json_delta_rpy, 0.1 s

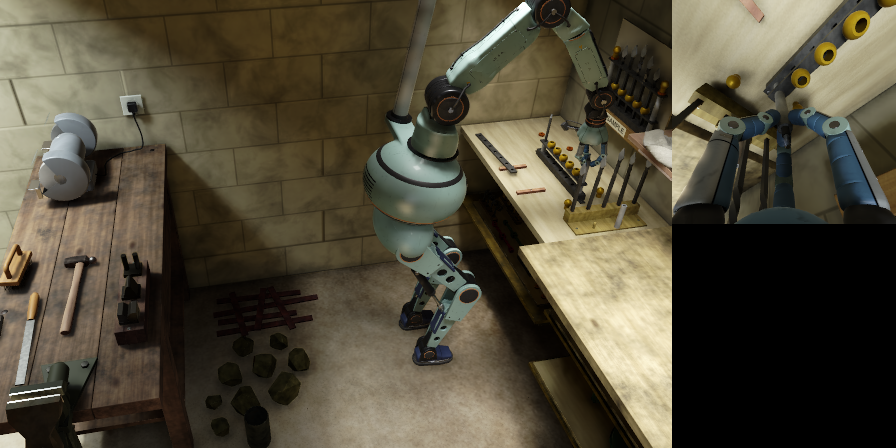R 461 -67 846, 12 3 -99, 96 26 12, 12, tips 0 -13 147, 12 7 146, -12 7 147. Base. Camera -709 -1612 1963, 16 77 -62, 98 -20 0

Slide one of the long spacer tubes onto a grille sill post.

{"arm": {"grip": 0.11, "thumb": {"thumb_x": 0.0, "thumb_y": -2.0, "thumb_z": 0.1}, "index": {"index_x": 2.7, "index_y": 1.1, "index_z": 0.1}, "middle": {"middle_x": -2.3, "middle_y": 1.2, "middle_z": 0.1}}}
